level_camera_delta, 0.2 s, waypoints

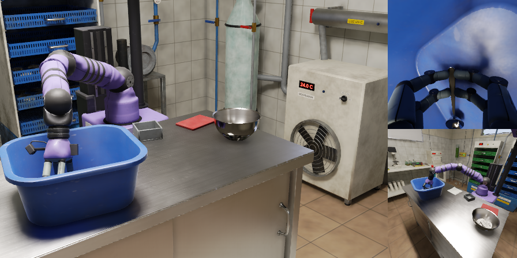R -372 589 1085, 2 93 -37, 2 37 93, 6, tips 18 -12 130, 18 10 130, -18 10 131, -18 -10 131. Camera 619, 0 35 94, 100 1 0

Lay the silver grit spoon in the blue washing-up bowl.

R500508501500500500494t500507496i499488493m499486491r499514491
